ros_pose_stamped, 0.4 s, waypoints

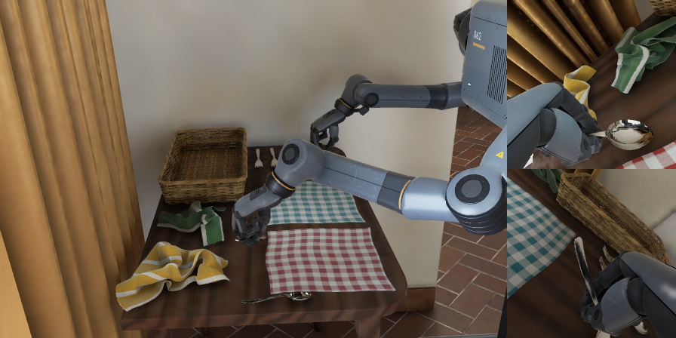R 412 -399 57, 1 0 -100, 100 0 1, 0, tips 17 41 122, 24 53 124, 6 50 123, -13 42 57. L 645 82 56, 1 -1 -100, -100 1 -1, 0, tips 16 -41 123, 24 -51 125, 6 -51 123, -13 -42 57. Base. Camera 646 1064 648, -1 -92 -40, -100 3 -4
right_pose: {position: {x: 0.4117, y: -0.3993, z: 0.0568}, orientation: {x: 0.706, y: 0.708, z: 0.004, w: 0.002}}
right_gripper: {position: 0.0000}
right_thumb: {thumb_x: 0.0170, thumb_y: 0.0411, thumb_z: 0.1220}
right_index: {index_x: 0.0240, index_y: 0.0529, index_z: 0.1236}
right_middle: {middle_x: 0.0056, middle_y: 0.0496, middle_z: 0.1233}
right_ring: {ring_x: -0.0135, ring_y: 0.0420, ring_z: 0.0569}
left_pose: {position: {x: 0.6453, y: 0.0823, z: 0.0558}, orientation: {x: -0.704, y: 0.710, z: -0.007, w: 0.002}}
left_gripper: {position: 0.0000}
left_thumb: {thumb_x: 0.0163, thumb_y: -0.0407, thumb_z: 0.1226}
left_index: {index_x: 0.0238, index_y: -0.0512, index_z: 0.1245}
left_middle: {middle_x: 0.0056, middle_y: -0.0510, middle_z: 0.1233}
left_ring: {ring_x: -0.0135, ring_y: -0.0422, ring_z: 0.0569}
base: {forward: 0.0000, left: 0.0000, turn_left: 0.000}

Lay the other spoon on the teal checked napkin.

right_pose: {position: {x: 0.4132, y: -0.3965, z: 0.0606}, orientation: {x: 0.706, y: 0.708, z: 0.004, w: 0.002}}
right_thumb: {thumb_x: 0.0171, thumb_y: 0.0415, thumb_z: 0.1228}
right_index: {index_x: 0.0240, index_y: 0.0517, index_z: 0.1234}
right_middle: {middle_x: 0.0056, middle_y: 0.0504, middle_z: 0.1234}
right_ring: {ring_x: -0.0135, ring_y: 0.0420, ring_z: 0.0589}
left_pose: {position: {x: 0.6414, y: 0.0817, z: 0.0595}, orientation: {x: -0.704, y: 0.710, z: -0.006, w: 0.001}}
left_thumb: {thumb_x: 0.0175, thumb_y: -0.0428, thumb_z: 0.1223}
left_index: {index_x: 0.0238, index_y: -0.0482, index_z: 0.1235}
left_middle: {middle_x: 0.0056, middle_y: -0.0516, middle_z: 0.1230}
left_ring: {ring_x: -0.0135, ring_y: -0.0421, ring_z: 0.0599}
